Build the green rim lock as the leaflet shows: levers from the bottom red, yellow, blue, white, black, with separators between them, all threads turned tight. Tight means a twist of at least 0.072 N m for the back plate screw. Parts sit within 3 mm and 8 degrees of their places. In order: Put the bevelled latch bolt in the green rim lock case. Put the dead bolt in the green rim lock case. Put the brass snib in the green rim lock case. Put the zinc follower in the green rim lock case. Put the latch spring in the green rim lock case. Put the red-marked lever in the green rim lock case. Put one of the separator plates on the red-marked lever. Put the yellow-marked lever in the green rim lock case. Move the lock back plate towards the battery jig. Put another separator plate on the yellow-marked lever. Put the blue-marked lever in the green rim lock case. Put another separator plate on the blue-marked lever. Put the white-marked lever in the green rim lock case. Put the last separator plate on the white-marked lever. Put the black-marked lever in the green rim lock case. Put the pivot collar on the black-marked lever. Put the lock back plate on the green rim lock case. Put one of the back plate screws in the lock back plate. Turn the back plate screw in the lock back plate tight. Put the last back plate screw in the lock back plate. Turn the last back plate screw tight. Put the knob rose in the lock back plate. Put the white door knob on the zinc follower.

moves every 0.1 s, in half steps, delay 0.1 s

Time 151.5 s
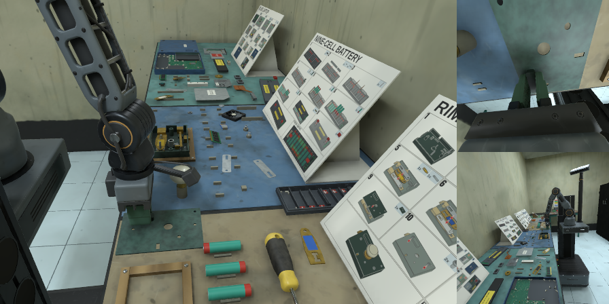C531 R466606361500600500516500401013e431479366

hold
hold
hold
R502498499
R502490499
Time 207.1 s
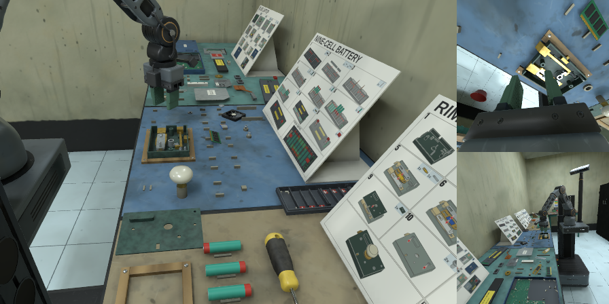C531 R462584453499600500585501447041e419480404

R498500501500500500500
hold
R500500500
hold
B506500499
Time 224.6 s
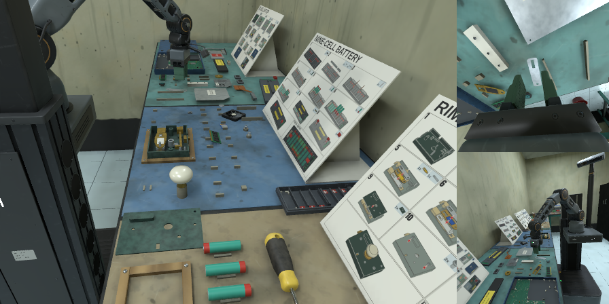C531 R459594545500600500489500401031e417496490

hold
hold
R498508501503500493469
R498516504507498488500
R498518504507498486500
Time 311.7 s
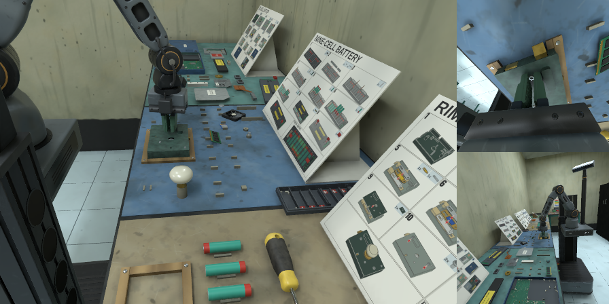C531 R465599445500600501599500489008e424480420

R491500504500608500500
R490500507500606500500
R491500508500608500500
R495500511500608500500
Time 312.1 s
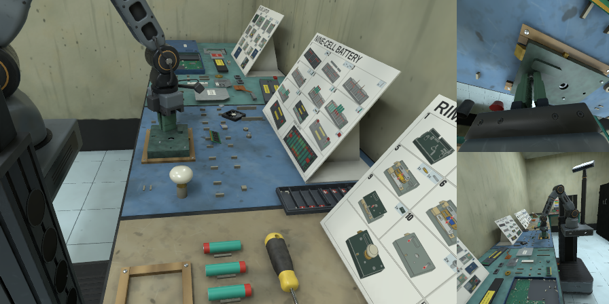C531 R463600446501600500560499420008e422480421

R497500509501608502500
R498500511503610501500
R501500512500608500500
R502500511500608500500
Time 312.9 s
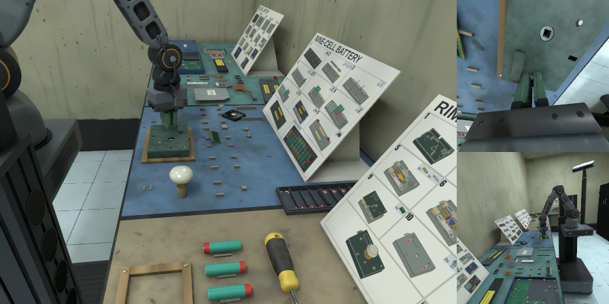C531 R464600450500600499414499448008e423481423

R501498502500520500500
hold
hold
R499498503500500500510
R499498503500500500505
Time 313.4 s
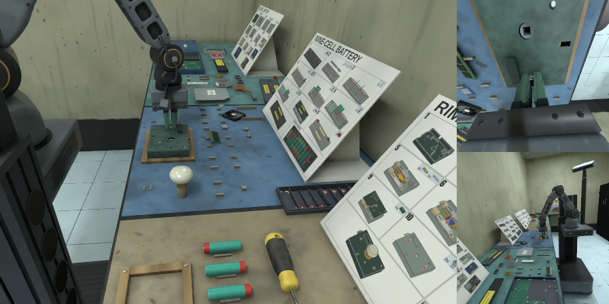C531 R465600451500600499404499474008e424481424

hold
hold
R500500500
R503500501
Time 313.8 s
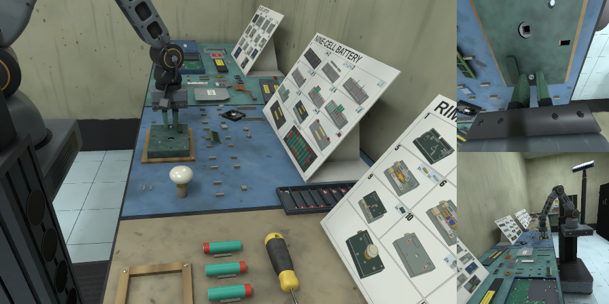C531 R465599451500600499403499474017e424481424

hold
hold
R496500498500474500500
R491500497500430500500
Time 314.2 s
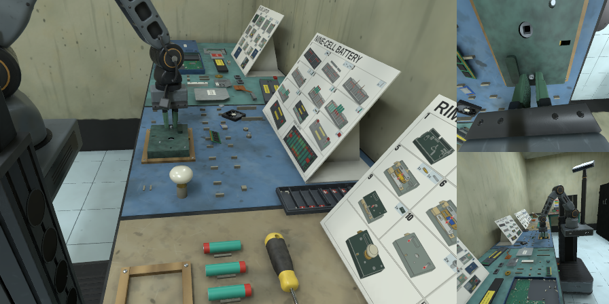C531 R465599451500600499404499474013e424481424

R488500493500400500500
R493500493500394500500
R494500492500394500500
R495500489500392500500
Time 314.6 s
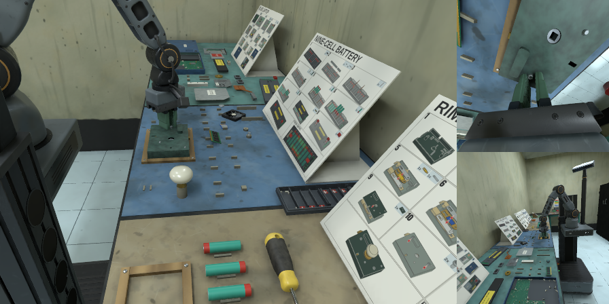C531 R463599450501600499440499420013e423481423

R498500489501392502500
R500500490501392502500
R502500489500390500500
R505498489500392500500
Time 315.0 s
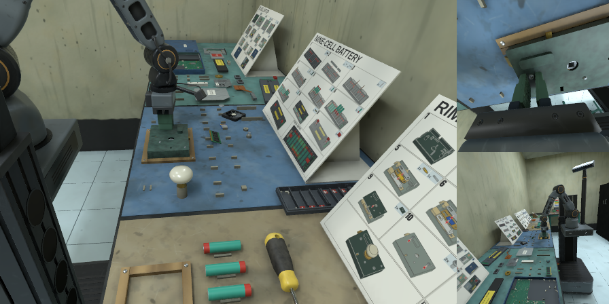C531 R462600447501600500519500402013e422480422

R507498493500392500500
R510500493500392500500
R510500493500392500500
R512500497500392500500
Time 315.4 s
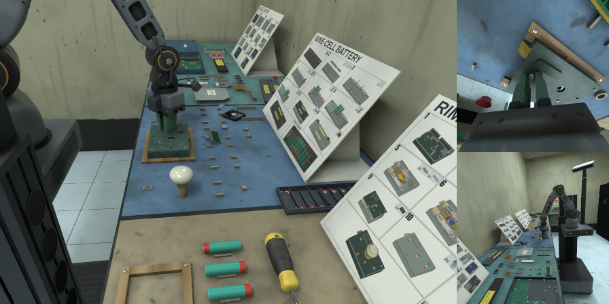C531 R464599445500600501585500448013e423480420

R510500500499416498487
R506500501499460498500
R500500500500490500500
hold
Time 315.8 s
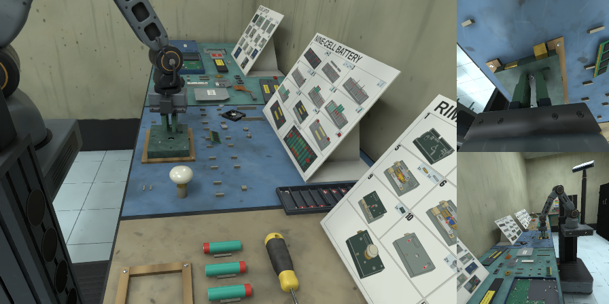C531 R466599445501600500600499504013e424480420

hold
hold
R497500499500524500500
R493500500500568500500
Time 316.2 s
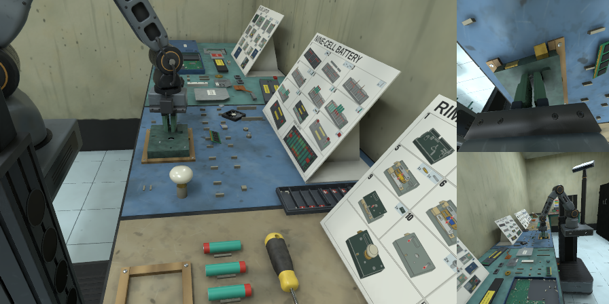C531 R466599445500600501600500504008e424480420

R491500501500600500500
R491500504500608500500
R492500506500608500500
R493500507500608500500
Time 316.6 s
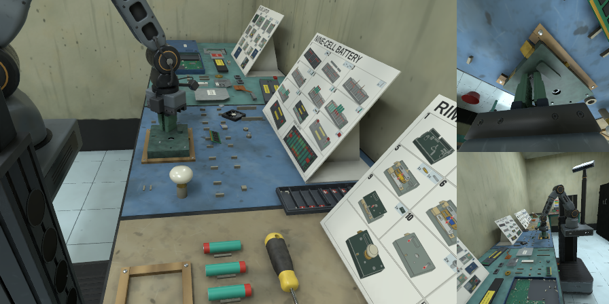C531 R464599446501600500581499442008e423480421

R494500509500608500500
R495500511500608500500
R498500511500608500500
R501500512502610499500
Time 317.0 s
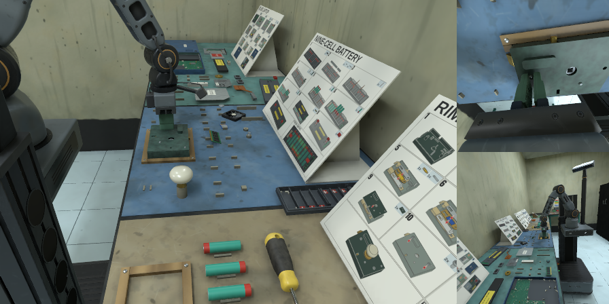C531 R463599448501600499513499401008e422480422

R502500511502608499500
R505500511503608501500
R506500508503608501500
R509500506500608500500
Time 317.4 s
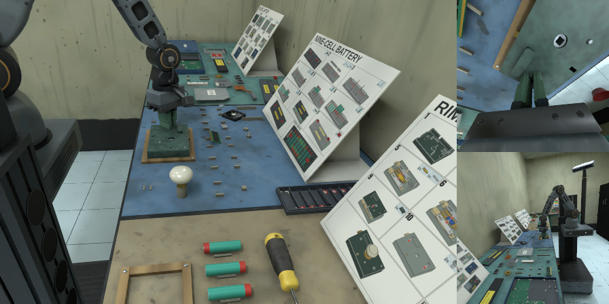C531 R464599450500600499434499425008e423481423

R508500504500584500500
R504500502500538500500
hold
hold
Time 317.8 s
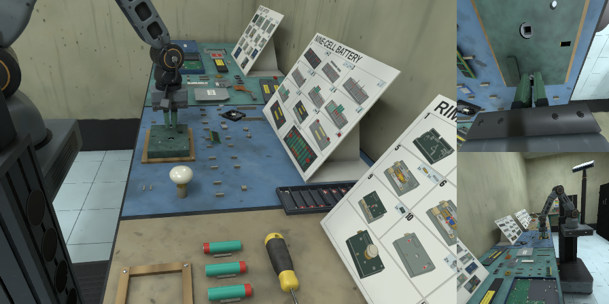C531 R465599451499600499404499473008e424481424

R498500501500500500510
R498500501500500500505
hold
hold
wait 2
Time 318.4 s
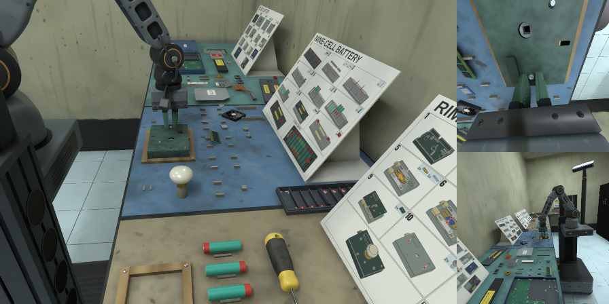C531 R465599451500600499404499474013e424481424

R500500500500492500500
R496500498500454500500
R489500495500412500500
R490500492500394500500
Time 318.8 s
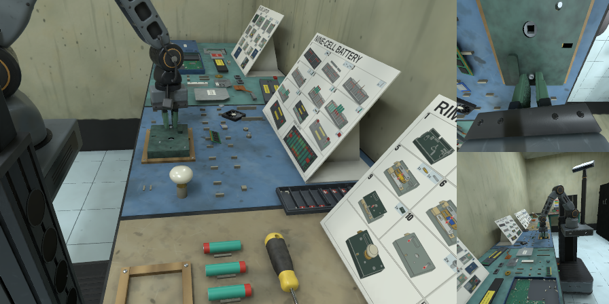C531 R464600451500600499409499459013e423481424

R493498493502392499500
R496500491500394500500
R497500488500394500500
R499500488500392500500
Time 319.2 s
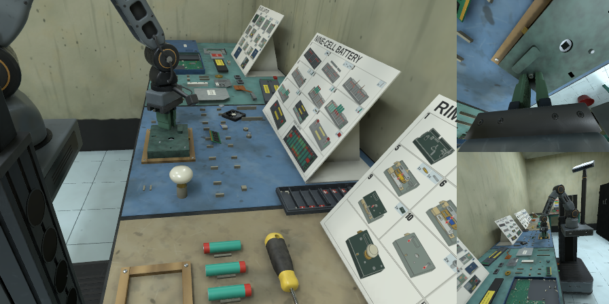C531 R463599449501600499468500405013e422480422

R502500489500392500500
R503500491498392501500
R506500491498390501500
R507500493500392500500
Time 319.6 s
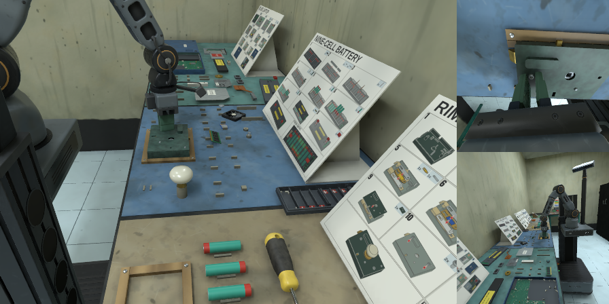C531 R463600446501600500548499412013e422480421

R508500494500392500500
R511500495500390500500
R513500498500400500487
R507500500500438500500
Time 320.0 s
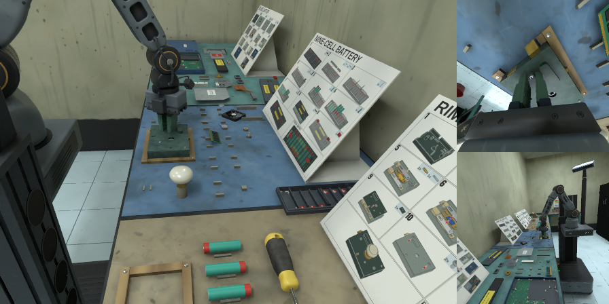C531 R465599445501600501597499477013e423480420

hold
hold
hold
hold
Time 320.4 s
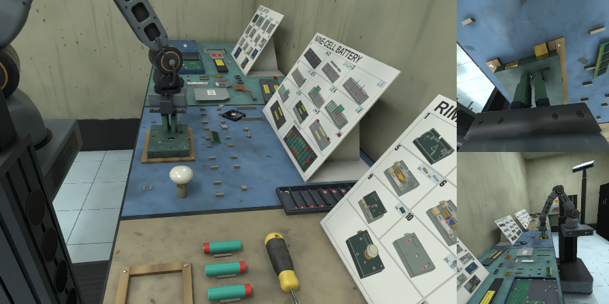C531 R466599445501600501600499504009e424480420

R500500500500508500500
R496500501500546500500
R491500501500586500500
R491500504500604500500
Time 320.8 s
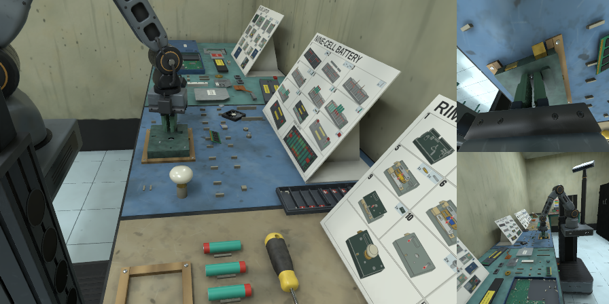C531 R465599445501600501599499488008e424480420

R490500507500608500500
R491500508500608500500
R494500509501608502500
R495500511503608501500
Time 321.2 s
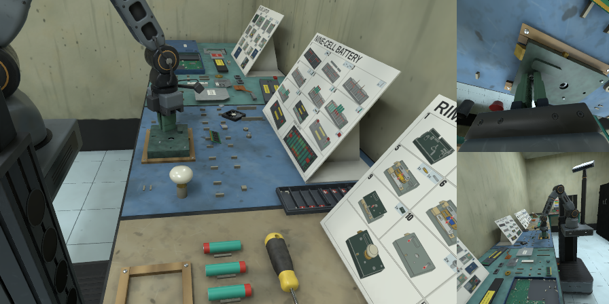C531 R463600446501600499560499420008e422480421

R498500511502608499500
R501500512500608500500
R502500511500608500500
R504500509500606500500
